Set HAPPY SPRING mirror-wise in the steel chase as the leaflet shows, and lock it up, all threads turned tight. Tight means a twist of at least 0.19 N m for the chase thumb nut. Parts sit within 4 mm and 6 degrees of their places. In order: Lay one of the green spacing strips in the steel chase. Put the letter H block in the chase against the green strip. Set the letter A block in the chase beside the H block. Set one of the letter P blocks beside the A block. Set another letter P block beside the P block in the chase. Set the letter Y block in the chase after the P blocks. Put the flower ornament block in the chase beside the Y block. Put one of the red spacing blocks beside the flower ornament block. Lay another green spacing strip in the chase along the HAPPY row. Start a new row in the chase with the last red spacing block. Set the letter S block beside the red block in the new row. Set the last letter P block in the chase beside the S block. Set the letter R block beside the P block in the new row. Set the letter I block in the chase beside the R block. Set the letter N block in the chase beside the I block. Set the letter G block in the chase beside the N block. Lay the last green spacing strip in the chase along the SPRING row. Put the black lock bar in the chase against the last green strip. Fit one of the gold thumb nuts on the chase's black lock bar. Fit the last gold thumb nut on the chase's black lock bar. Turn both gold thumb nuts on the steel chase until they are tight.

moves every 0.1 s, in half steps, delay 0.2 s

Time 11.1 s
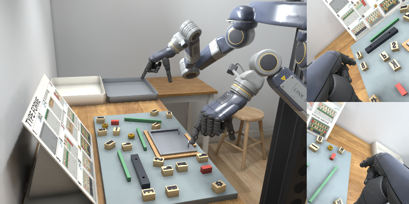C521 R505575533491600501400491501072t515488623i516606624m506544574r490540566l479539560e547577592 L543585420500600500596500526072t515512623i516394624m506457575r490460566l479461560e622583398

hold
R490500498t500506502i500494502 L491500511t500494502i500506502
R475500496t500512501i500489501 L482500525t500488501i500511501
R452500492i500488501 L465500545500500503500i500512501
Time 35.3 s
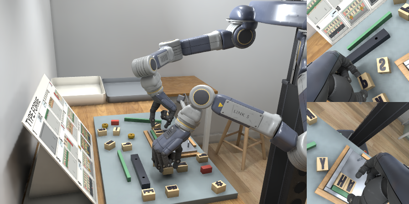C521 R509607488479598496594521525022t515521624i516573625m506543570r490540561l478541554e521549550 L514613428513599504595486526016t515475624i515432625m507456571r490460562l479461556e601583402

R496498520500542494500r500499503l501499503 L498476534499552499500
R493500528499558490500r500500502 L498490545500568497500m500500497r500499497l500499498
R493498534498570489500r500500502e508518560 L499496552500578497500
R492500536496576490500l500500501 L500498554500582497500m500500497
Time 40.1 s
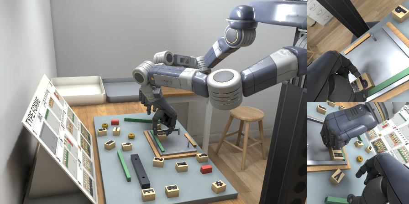C521 R501606518494599487458486410023t515520624i516574625m506543574r490540566l479539560e564578604 L511614485478597493406477475017t515475624i515432625m507455562r490457556l478459551e552555436

L501496499t500502500i500498500
L503492500t500503500i500498500
L504486499t500503500i500497499
L503482497m500500501
L501476499i500497500m500501505r500501502l501502502
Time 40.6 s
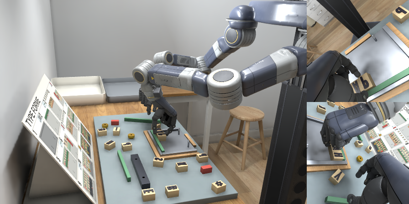C521 R501606518494599487458486410023t515520624i516574625m506543574r490540566l479539560e564578604 L511613485478597493406477475020t515478624i515430625m507455562r490457556l478459551e552555436

L501470499t500501500m500501506r500502506l500502505
L499476496500490500500t500501500m499500506r500502504
L495486494499478499500m499500506r500503504e497490497
L486492491501458499500m500500505r500502503l501500502e501494489
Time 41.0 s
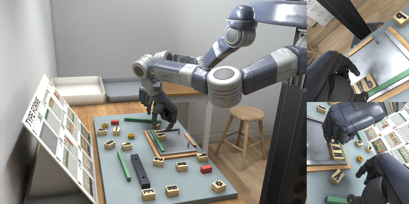C521 R501606518494599487458486410023t515520624i516574625m506543574r490540566l479539560e564578604 L511608485478597493406477475023t515479624i515427625m507456566r490458558l479460553e552553435

R503498497501502501500 L481494488501438499500m500501504r500501503l501500502
R505498493504504499500 L475496485501426499500m500500502r500500502
R508498488507508496500 L475498485501420499500r500500502l500500502
R510498478515512492500 L474498483503418500500m500500501r500500502e516516467
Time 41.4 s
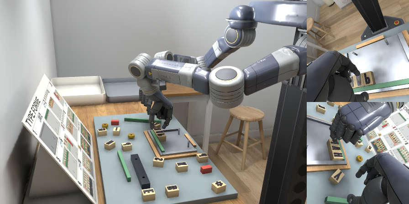C521 R501606518494599487458486410023t515520624i516574625m506543574r490540566l479539560e564578604 L508606483482598487418478447023t515480624i515427625m506456573r490461563l479461557e552553432

R513500467522518488500 L471498483503418500500l500500502e519512464
R512504462525522486500 L473500482503418500500r500499501e519512464
R512506465522522486500 L474500483503416500500e522516464
R510506475516516491500 L474498483503416500500e523514466
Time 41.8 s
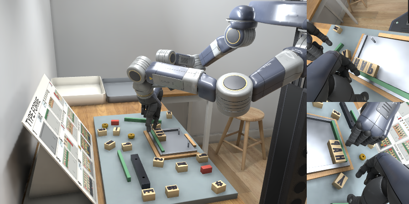C521 R503606513501600501448501415023t515520624i516574625m506543574r490540566l479539560e556575601 L501606479495598481471480406023t515480624i515426625m506456574r490461566l478461559e556556426

R508506485510510493500 L474498483501418501500
R506504495 L474498483501418501500
L474498483503418503500
L474498483503416503500
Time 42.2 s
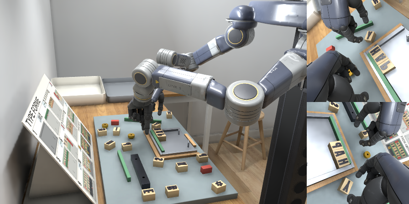C521 R505608509508599511439513422023t515520624i516574625m506543574r490540566l479539560e546572594 L495606475506598482525481405023t515480624i515426625m506457574r490460566l479461560e560559418

L475500482501416501500e508500488
L474500480501418501500e500494494
L474498480500418503500
L474498483500416503500
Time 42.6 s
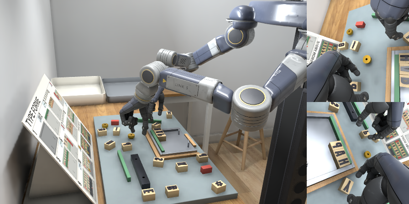C521 R505608509509599511439514422023t515520624i516574625m506543574r490540566l479539560e545572594 L489606471514599491581483444023t515480624i515426625m506457574r490460566l479461560e564560414

L475498485500418503500
L477502483500422503500e480492526
L481504485500430503500
R501498499 L488506489499448501500
